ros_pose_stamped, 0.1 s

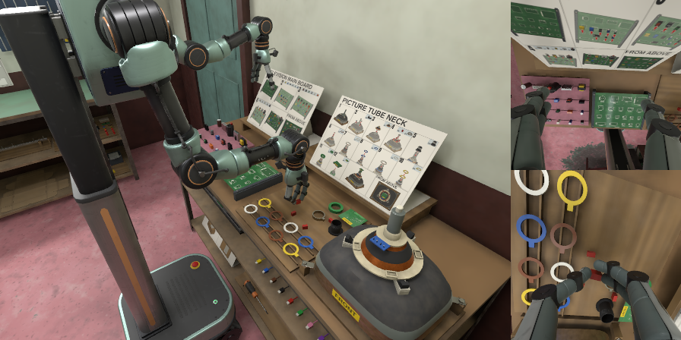R 464 -261 92, 10 3 -99, 96 27 11, 8, tips 0 -15 145, 12 5 146, -12 15 147. L 657 238 338, 0 0 -100, 0 -100 0, 126, tips 0 75 145, 12 -74 147, -12 -74 147. Base. Camera -57 -885 760, 41 72 -56, 85 -53 -4
right_pose: {position: {x: 0.4641, y: -0.2606, z: 0.0919}, orientation: {x: 0.603, y: 0.796, z: 0.044, w: 0.031}}
right_gripper: {position: 0.0075}
right_thumb: {thumb_x: 0.0000, thumb_y: -0.0148, thumb_z: 0.1448}
right_index: {index_x: 0.0115, index_y: 0.0050, index_z: 0.1456}
right_middle: {middle_x: -0.0115, middle_y: 0.0147, middle_z: 0.1470}
left_pose: {position: {x: 0.6566, y: 0.2380, z: 0.3383}, orientation: {x: -1.000, y: 0.000, z: 0.001, w: 0.000}}
left_gripper: {position: 0.1261}
left_thumb: {thumb_x: 0.0000, thumb_y: 0.0751, thumb_z: 0.1454}
left_index: {index_x: 0.0115, index_y: -0.0741, index_z: 0.1465}
left_middle: {middle_x: -0.0115, middle_y: -0.0741, middle_z: 0.1465}
base: {forward: 0.0000, left: 0.0000, turn_left: 0.000}

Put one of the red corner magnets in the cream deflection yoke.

right_pose: {position: {x: 0.4721, y: -0.3115, z: 0.1149}, orientation: {x: 0.646, y: 0.761, z: 0.031, w: 0.050}}
right_gripper: {position: 0.0000}
right_thumb: {thumb_x: 0.0000, thumb_y: -0.0118, thumb_z: 0.1437}
right_index: {index_x: 0.0115, index_y: 0.0046, index_z: 0.1454}
right_middle: {middle_x: -0.0115, middle_y: 0.0099, middle_z: 0.1456}
left_pose: {position: {x: 0.6567, y: 0.2378, z: 0.3384}, orientation: {x: -1.000, y: 0.000, z: 0.001, w: 0.001}}
